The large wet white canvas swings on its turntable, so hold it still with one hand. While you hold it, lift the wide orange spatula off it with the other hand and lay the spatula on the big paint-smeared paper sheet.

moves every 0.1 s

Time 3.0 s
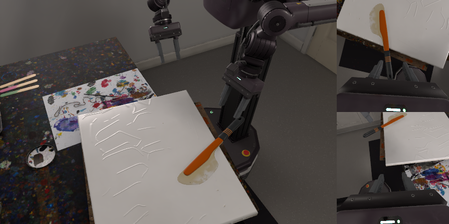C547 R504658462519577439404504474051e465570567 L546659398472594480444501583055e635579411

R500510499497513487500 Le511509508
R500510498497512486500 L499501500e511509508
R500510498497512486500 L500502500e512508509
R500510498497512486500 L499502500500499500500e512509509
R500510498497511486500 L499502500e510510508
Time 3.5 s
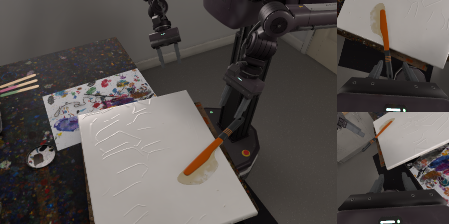C547 R505663461523567429404528496051e462582572 L547660398472594480443500582055e636586410

R499510497498511486500 L499502500500499501500e510511510
R500510498498511486500 Le510511510
R500510498498510485500 Le509509509
R499510498498510485500 L499502501500499500500e510510509
R500509497498510485500 L499502501e510512509
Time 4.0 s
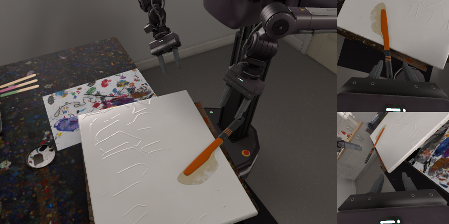C547 R505668460525557422417554513051e462593576 L547660399471593479441499581055e638592411

R500509497498510484500 L499502500500499500500
R500510497498509484500e501511504 L500503499500499501500e510515511
R500510498498508484500e502519507 L500503500500498501500e511518512
R501510497498508484500 L499504499501496501500e509510510
R500509497498508484500 L501505498502494500500e508501509
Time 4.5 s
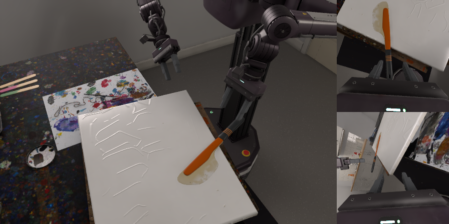C547 R506673458527546415441577523051e462604578 L548661398470593479437498578055e638598412

R500508497498507484500 L500504495502492499500e505493504
R500509496498507483500 L499504493503492497500e497491497
R500510496498507483500 L498503494503494495500e495492495
R500509495499506483500 L498502496502497496500e497493498
R501508495499506483500 L499502497502498496500e499495499
